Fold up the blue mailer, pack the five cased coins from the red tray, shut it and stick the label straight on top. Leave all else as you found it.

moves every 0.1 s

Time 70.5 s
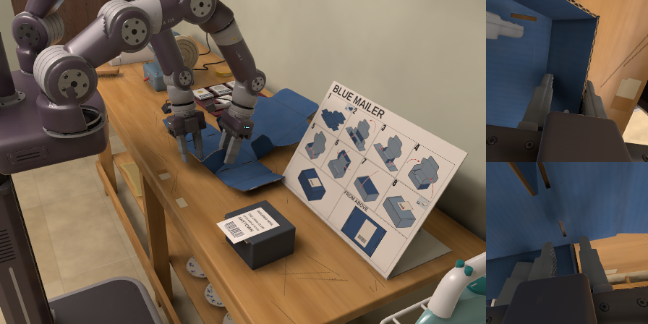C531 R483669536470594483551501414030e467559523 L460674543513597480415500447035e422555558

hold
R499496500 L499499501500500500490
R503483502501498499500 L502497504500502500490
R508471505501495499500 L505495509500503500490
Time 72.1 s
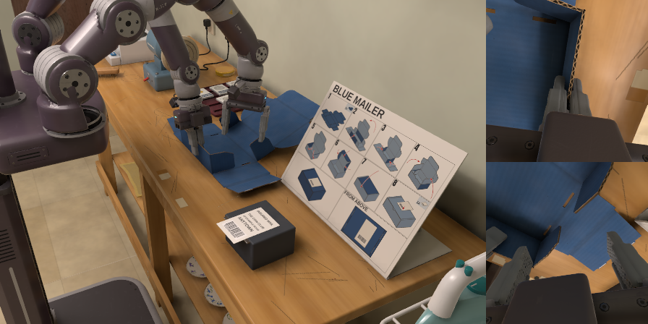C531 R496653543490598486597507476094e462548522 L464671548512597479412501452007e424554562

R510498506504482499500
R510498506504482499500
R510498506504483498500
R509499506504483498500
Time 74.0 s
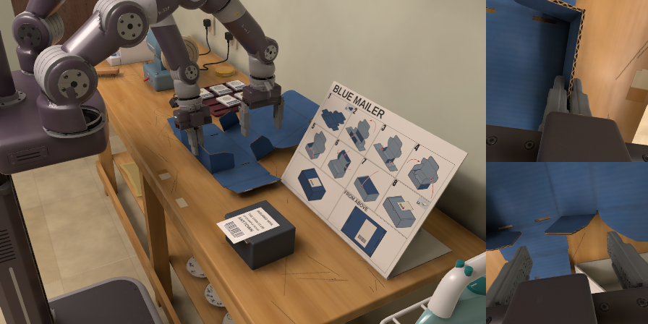C531 R508653550500600500588500547094e465550520 L464671548512597479412501452007e424554562

hold
hold
R501515505500499500500 L498501500498500503497
R502531509500498500500 L499501500497500505500
R502533507
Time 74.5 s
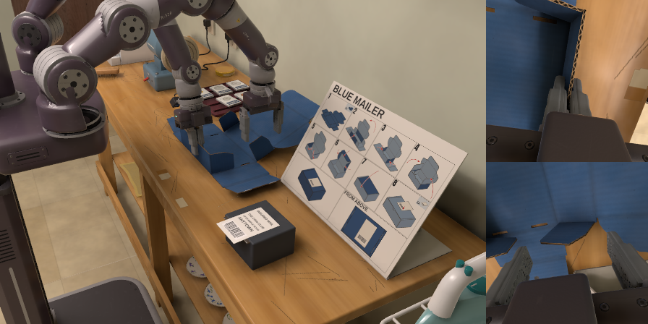C531 R508657551500600500588500548094e466556522 L464671548510597478412498452007e425555562

R501524503500499500500 L499501500499501502500
R499512500 L499502500
L499504500
R499499500
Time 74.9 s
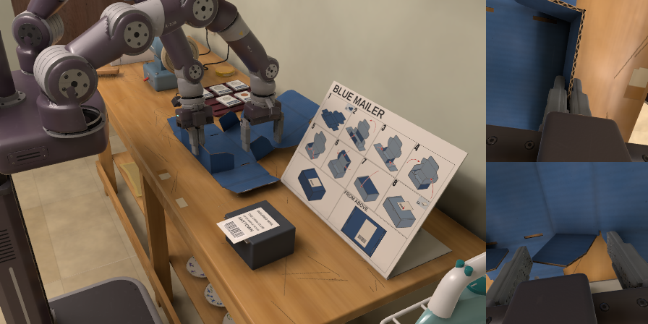C531 R509666553500600500587500549094e468561524 L464671548508597477412496453007e425555563

hold
hold
hold
R492501495
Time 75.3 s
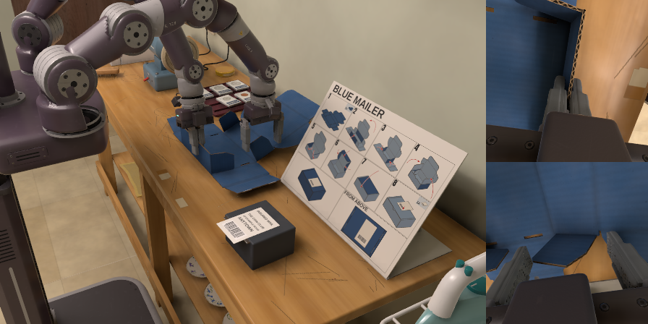C531 R509666553500600500587500549094e468561524 L464671548508597477412496453007e425555563

R484501490
R482496489 L498504499
R484491491
R484491491
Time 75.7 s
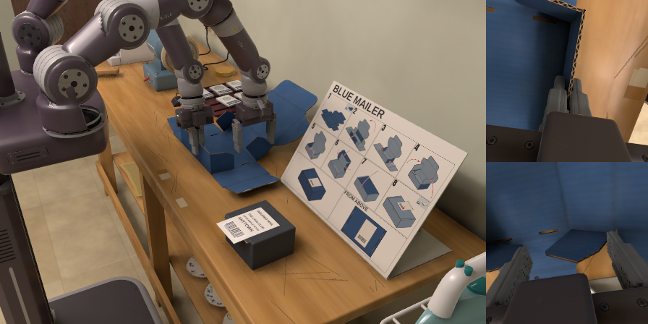C531 R503664549501600501587499549094e465555522 L464671548508597477412496453007e425555563

R484492491
R484494491
R485495492
R490497495
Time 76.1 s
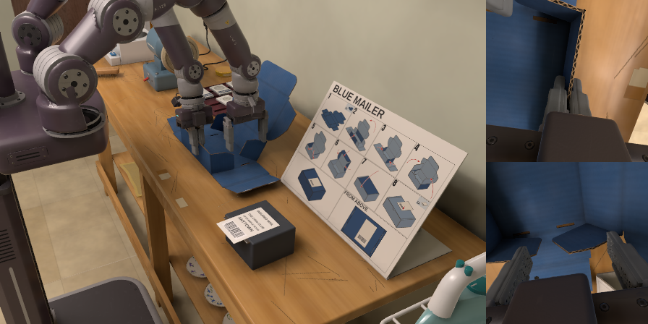C531 R497661545501600501587499549094e463549521 L464671548508597477412496453007e425555563

hold
R498500499
hold
R498500499
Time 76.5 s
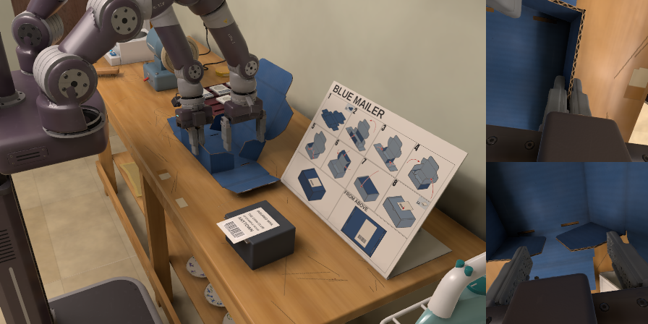C531 R496661545501600500587499549094e462548521 L464671548508597477412496453007e425555563

R492499496
R486499494
R484500492 L498503500
R484502492 L498502500
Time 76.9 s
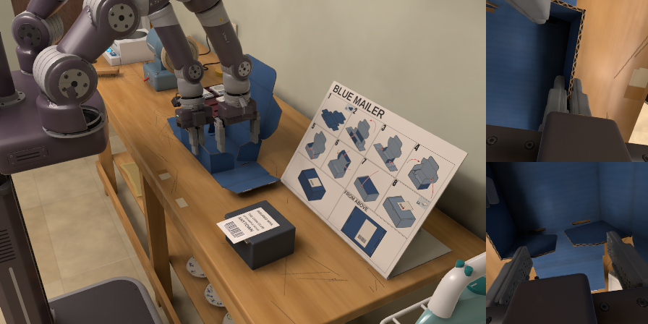C531 R492661543501600500587499549094e461546520 L464671548508597477412496453007e425555563

R487502493 L499501500
R489502495500500501480 L499500499
R494502498
R497503499499500500472
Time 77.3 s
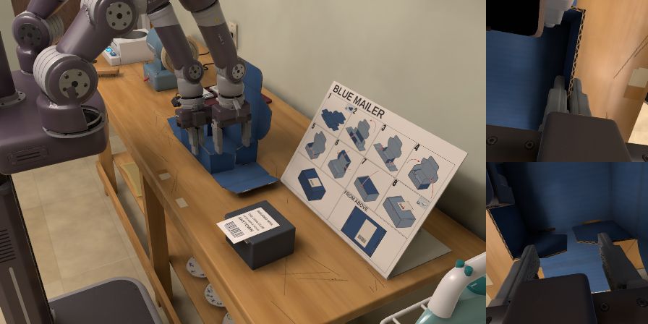C531 R488662541501600501587499549061e460545519 L464671548508597477412496453007e425555563

R498503501 L499500500
R498503502
R499503501500500501500
hold
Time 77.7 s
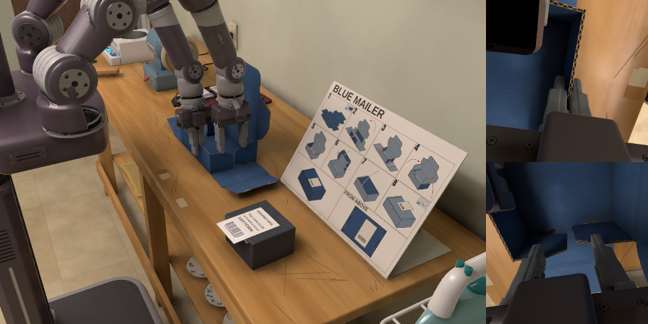C531 R488662541501600500587500549058e459545520 L464671548508597477412496453007e425555563

hold
R499503500500500500496 L499500500500500500523
R498504499 L498496501
L495479509
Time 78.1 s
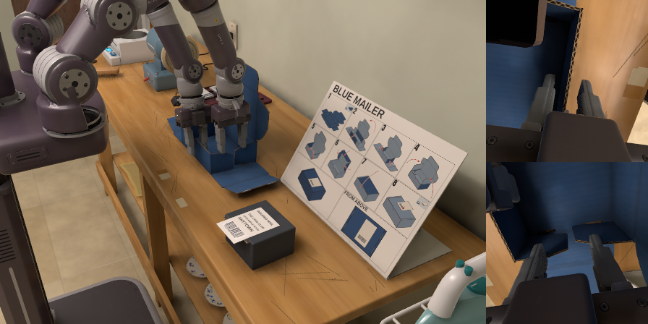C531 R487662541501600500587499549054e459545520 L463670549508597477412496453030e425555563

L492463518499499501500
L490461523498493502500
L490470524498487504500
L490480527497484504500
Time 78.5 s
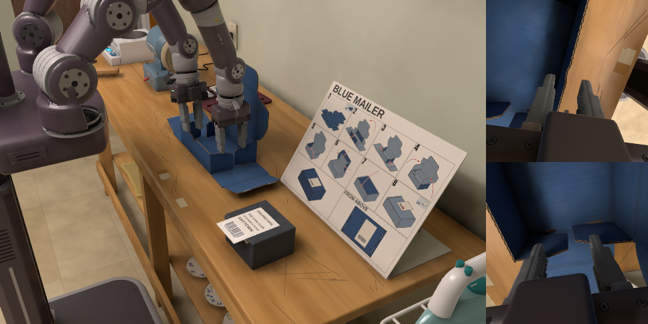C531 R487662541501600500587500549054e459545520 L460656558508596475419492442030e418543569

L490487531497483504500
L490494532497482505500
L491497533497481505500
L490499533497481505500
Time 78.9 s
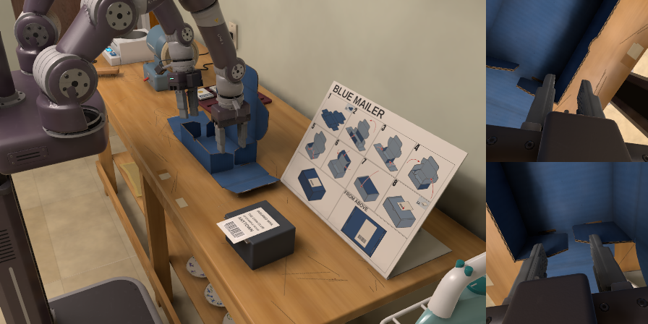C531 R487662541501600500587500549054e459545520 L456653572509596472438483423030e414540578

L490499533497482505500
L490499533497482505500
L490500534497482504470
L491502533497482504500
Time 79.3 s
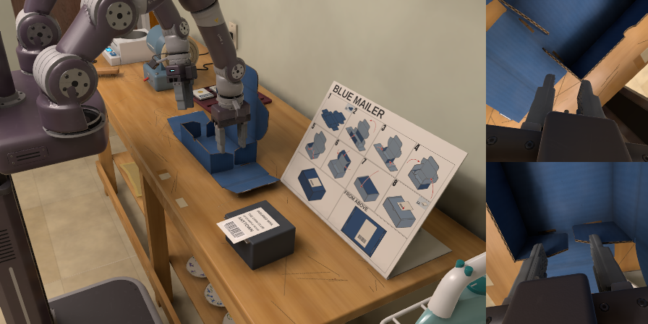C531 R487662541501600500587500549054e459545520 L452653587511595470462476411016e412540587

L491504533497481504500
L491506533497482505500
L491507533497482505500
L492508532498482504500
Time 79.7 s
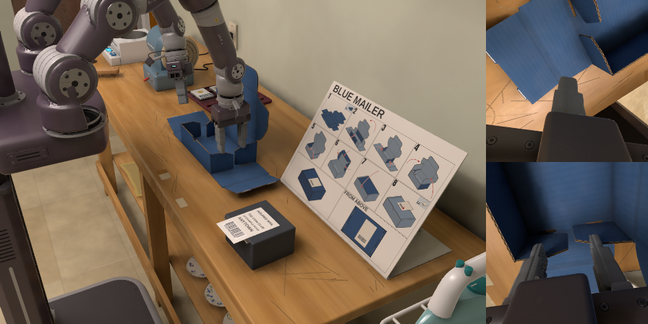C531 R487662541501600500587500549054e459545520 L448656601513594468489469406000e410543597

L492508532498482504500
L492507532497482504500
L492508531497482504500
L492513529497481505500
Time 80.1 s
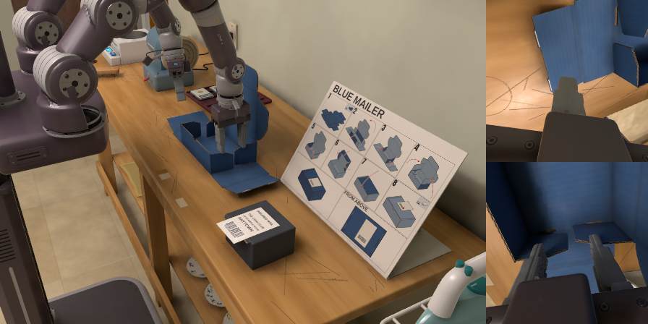C531 R487662541501600500587500549054e459545520 L445660614515593467516464408000e408548606

L493518526497481505500
L495524519498482504500
L497529511498483504500
L499531505498487503500
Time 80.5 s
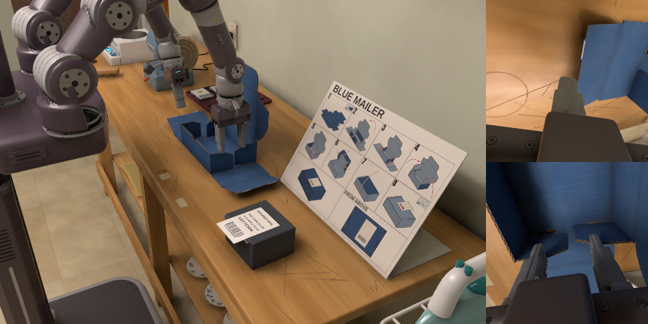C531 R487662541501600500587500549054e459545520 L443671622518593467542462417000e408557614

L500528499499493501500
L505517490499497499500
L509503482498499498500
R499503499 L509489483498500498500
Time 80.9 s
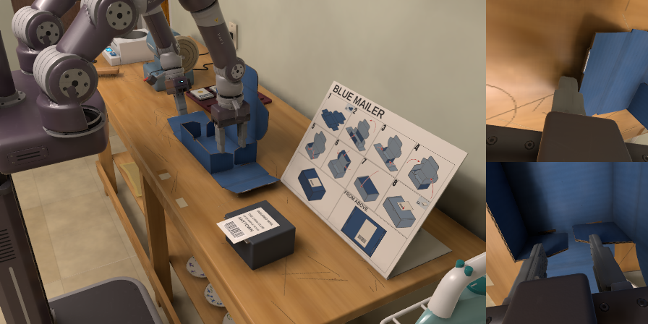C531 R487662541501600500587500549054e459545520 L446677618520592465545460420000e410563615

L507479487498500498500
L508471483498500499500
L510466479499500500520
L510467480502500501500
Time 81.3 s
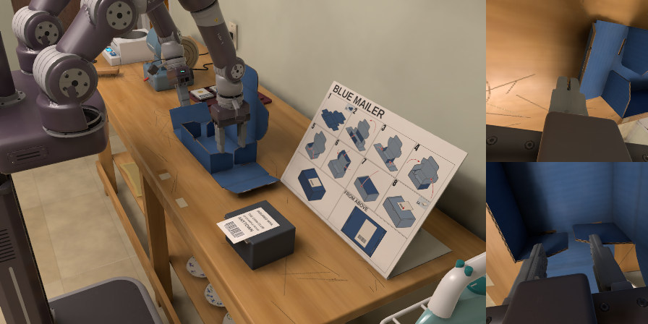C531 R487662541501600500587500549054e459545520 L449666612521591464545458421002e410554609

L509472482505500503533
L510476480507500504500
L512479477509500505515
L514482474511500506500
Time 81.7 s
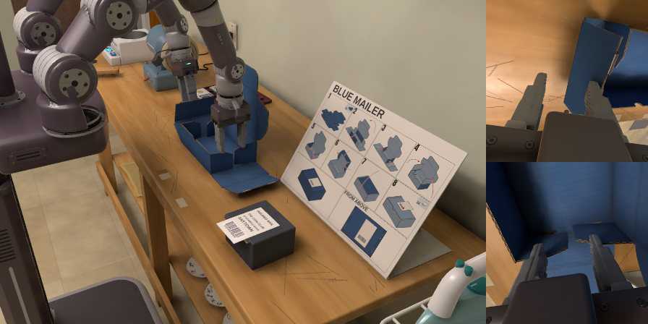C531 R487662541500600500587500549054e459545520 L453656604516595473547469417049e412543598

L515486472512501507509
L516493471512500507500
L517498470512500506506
L517501474514499502500
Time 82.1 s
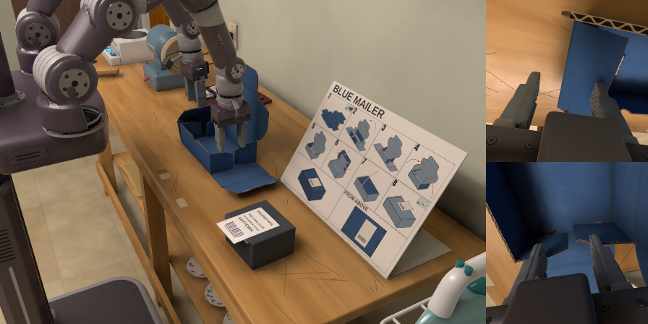C531 R487662541500600500587500549054e459545520 L460652593506599491549490413064e417539584

L516503479514499496500
L514512485508499491500
L510521491502499488500
L507528497500499487500
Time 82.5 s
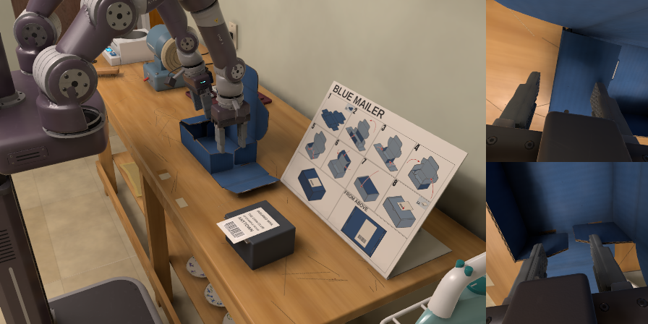C531 R487662541500600500587500549054e459545520 L467659585519598505549494413064e420541576

L505530500501499487494
L504529502502499487500
L504528502503499487490
L503521503506499490500
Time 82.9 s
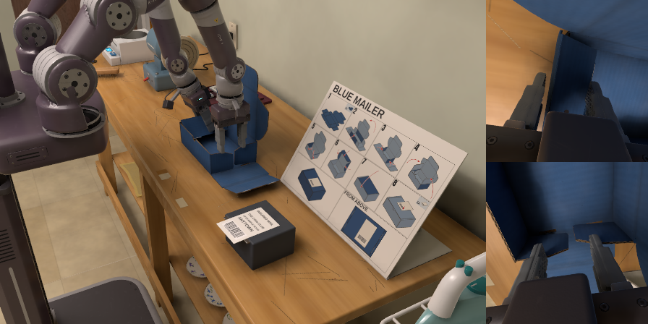C531 R487662541500600500587500549054e459545520 L469669585535593507549488413051e424551577

L501512504510499493500
L499507504512499495500
L499505504512499495485
L501502505511499493500
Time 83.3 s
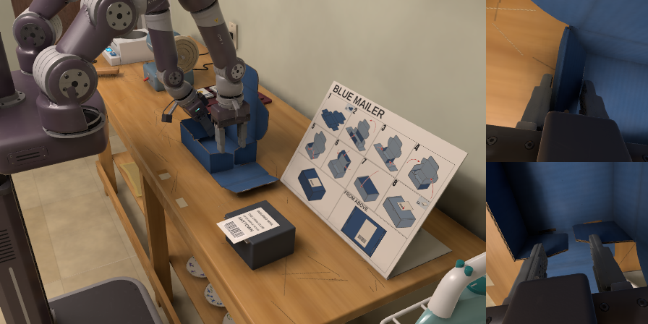C531 R487662541500600500587500549054e459545520 L470674587545586522549497413037e427556572

L501499506510499490490
L499499507506499493485
L498499506503499497490
L498500505501499500490
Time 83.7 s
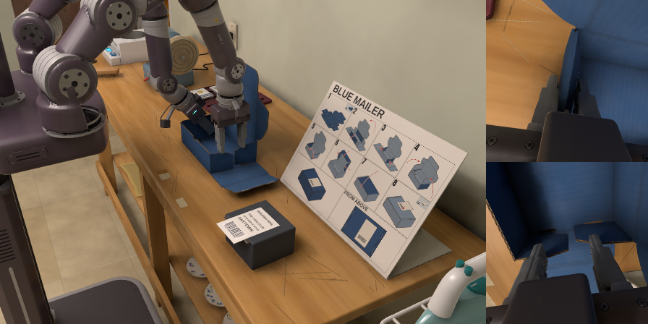C531 R487662541500600500587500549054e459545520 L470673589552581528549499413020e427558571

L498500504501499500490
L498503503501499500491
L499506502
L499508502
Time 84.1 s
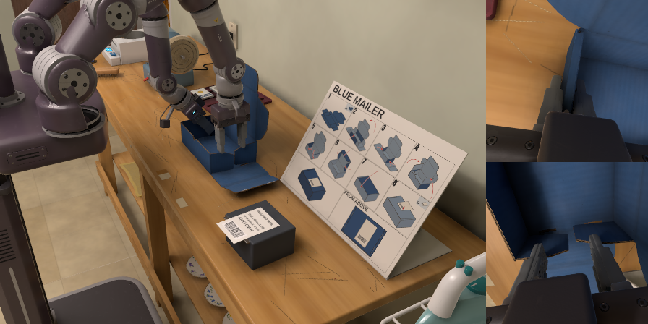C531 R487662541500600500587500549054e459545520 L470674589552581528549499413015e427559572

R499504500 L499511501
R499505500 L499513501
L499514501
R499506499 L499515501
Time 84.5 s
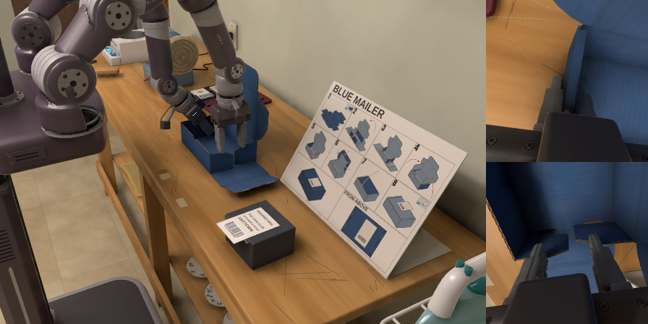C531 R487662541501600500587499549054e460545520 L469675590551581528549500413015e428560572

L500515501
R500507500
hold
L501511501
hold
R499506500 L501510501
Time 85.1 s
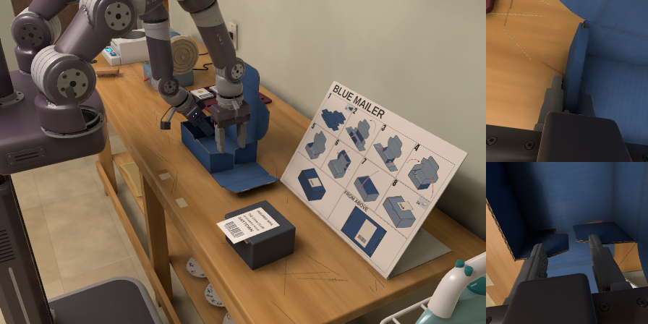C531 R487662541501600500587500549053e460546521 L469676589549582528550500413014e428561572

R498505502 L502504502
R497501504 L503497503502501497500
R501489502501504501500 L503496503
R505476497501508502460
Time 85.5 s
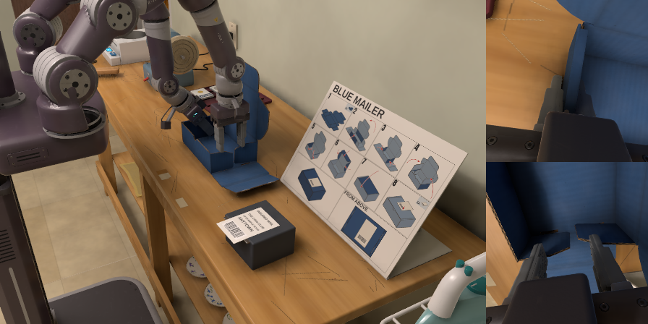C531 R487661542499600500588501547054e459544520 L470676590551582528548500412014e428560572

R509476491502512503460
R509486486502515504460
R510495483501517504475
R511500482501518504500
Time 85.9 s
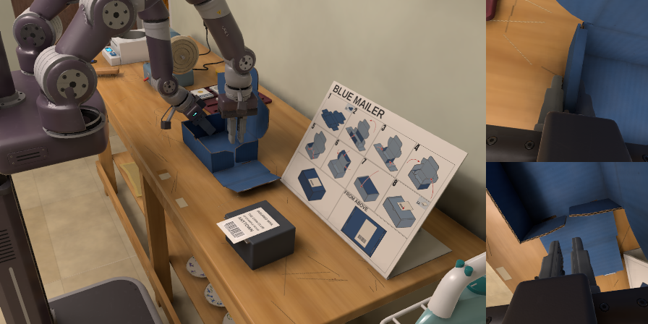C531 R490654538495600502595504531014e460541514 L470675590552581528549500413014e428560572

R510502482501518505500
R509503482501518505500
R508504482501518504500
R509504482501518504500
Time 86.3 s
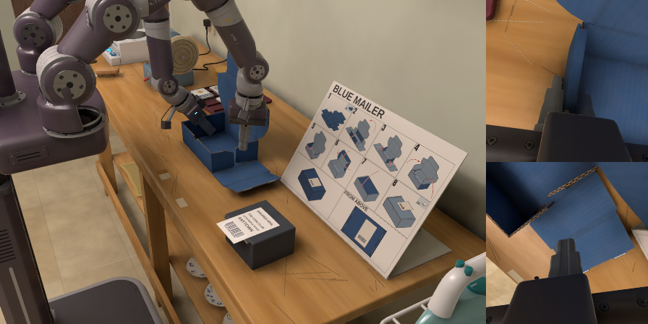C531 R496656529489599507599511502000e465543508 L470675590551581528549500413014e428560572

R509503481502517505500
R509503482502517504500
R508503482501518504500
R508503482501518505500
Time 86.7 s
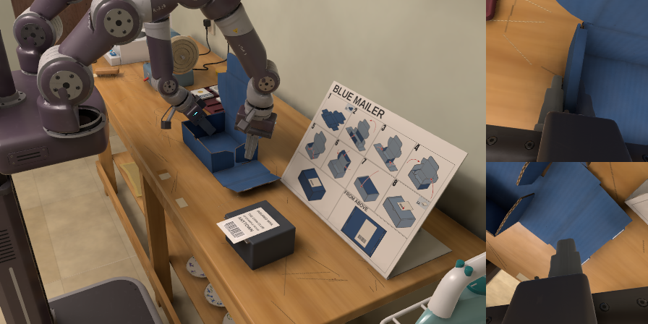C531 R500657522484598513595519476000e470545501 L470675590551581528549500413014e428560572

R509503481501517505500
R509504482501517504500
R509504482501518504500
R509504482501518504500
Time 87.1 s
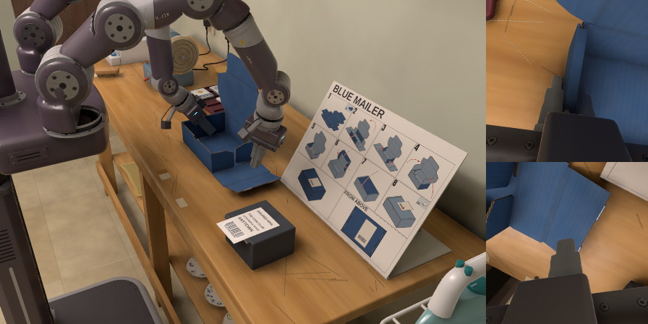C531 R503659515481597518586525456000e474549494 L470675590551581528549500413014e428560572

R508507484501517504500
R507510486501518504500
R505514488501518504500
R503517491501518504500
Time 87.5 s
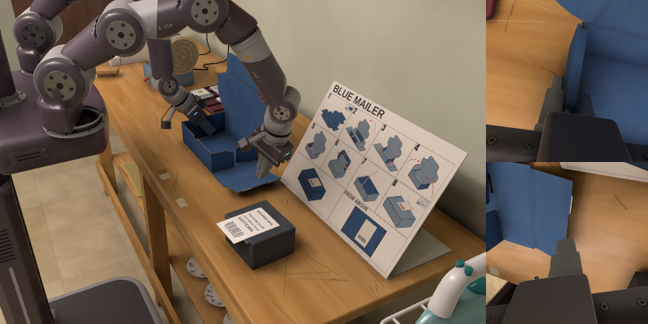C531 R508662508481595525569531435000e477554488 L470675590551581528549500413014e428560572

R501519495502518504500
R500519497502516504500
R500521498501512503500
R498522501500507502500
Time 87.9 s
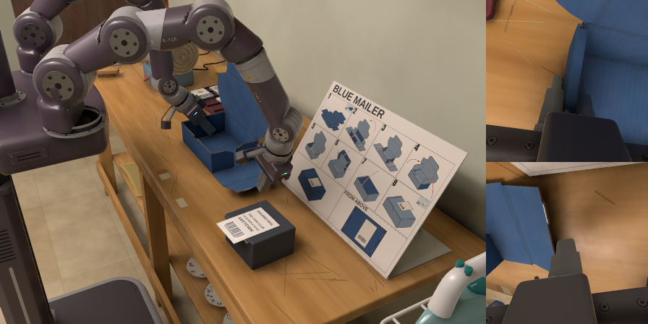C531 R509672506481593532548537421000e480562484 L470675590551581528549500413014e428560572

R494515510502503501500
R490503517503501501500
R490489516503500501500
R492479513502500501500
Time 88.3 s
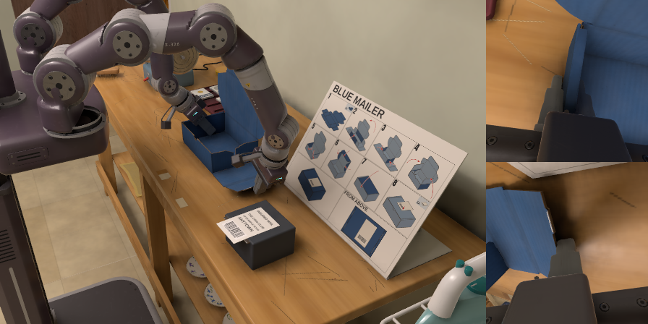C531 R506674511480591536545541420000e481564486 L470675590551581528549500413014e428560572

R490471516502500501500
R488466520501500500520
R488467519498500499500
R489471518495500498520
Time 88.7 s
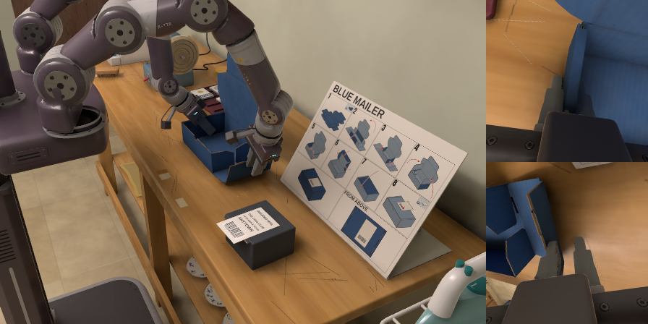C531 R503663517481591536545541421020e475552491 L470675590551581529549500413014e428560572

R489475519492500496500
R488478522491500495516
R486482525490500494500
R485486527488499493508
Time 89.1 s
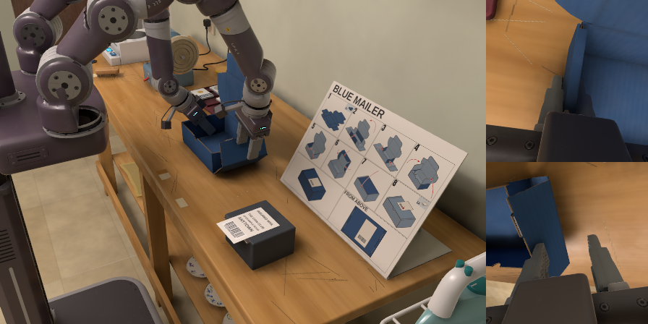C531 R497653526488596523547526416050e467541500 L470675590551581529549500413014e428560572

R484492529488499493500
R484498530489500493506
R487500528492501489500
R490502525496501485500
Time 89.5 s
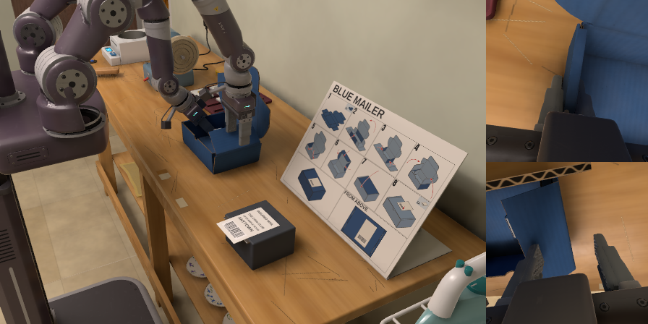C531 R491651537498600508549508413064e458537513 L470675590551581528549500413014e428560572

R493512519502500486500
R497521514508500489500 L499499500501500500526
R500528508510500490500
R502529505509501489494 L500497499
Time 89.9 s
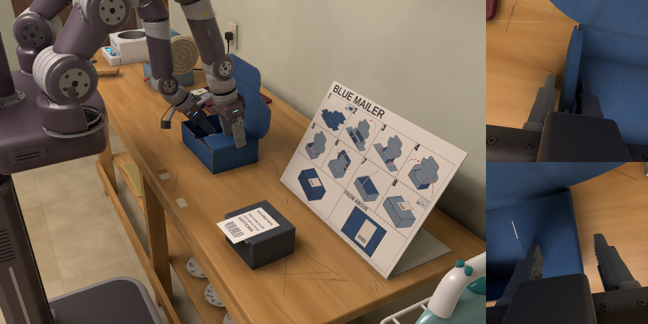C531 R490659545519597515549504413064e456541519 L470675590551581529548500413040e428560572

R503529503508501489500 L497483498498499502500
R503528502507501489492 L495469498496500505500
R503523501505500486500 L494470498492500506500
R504515500503500484486 L495480499489500506500
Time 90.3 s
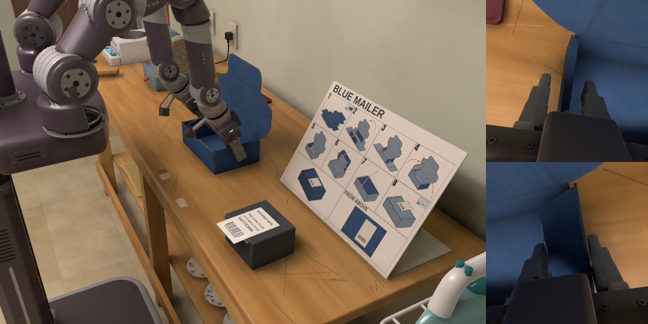C531 R491671547536590524549504413051e459551523 L469666589546585523549497413040e423549573

R506506498504501485500 L496485500488501506500
R506501497505501487490 L495485501488501507500e488485514
R505499495503501492490 L490482505491500511500e490482511
R504499494501501496490 L485480509496501514500
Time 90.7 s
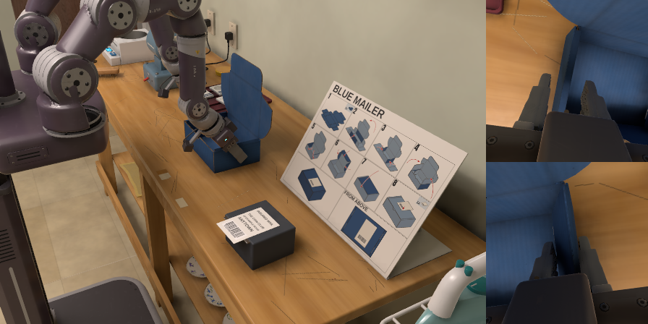C531 R494672547550581529549501413029e459557525 L466659590536593509549489413040e418542578

R502500494500500499490 L483483514498501515500
R501501495499500500490 L480489517497501516500
R501503497499500499490 L479494520497500517500
R500506499499500499491 L478497521496500517500
